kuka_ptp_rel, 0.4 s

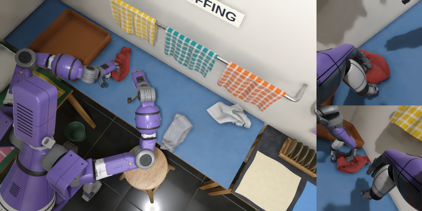R joints 111 44 -47 90 88 -69 -13, 639 -131 907, 16 21 -96, 59 76 27, 40, tips 15 19 124, 21 74 125, 4 75 125, -12 75 122. L joints 145 28 -108 102 56 -65 84, 636 38 817, 13 -1 -99, -99 4 -14, 44, tips 15 -17 124, 21 -76 125, 4 -76 126, -13 -77 122. Torso joints 216. Base. Camera 209 -551 2126, 30 19 -93, 57 -82 1

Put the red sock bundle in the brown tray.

R: GRIP(40.3)
L: PTP_REL {A1 -1.07, A2 -0.13, A3 -0.25, A4 0.20, A5 -1.38, A6 0.10, A7 0.91}
L: GRIP(43.9)
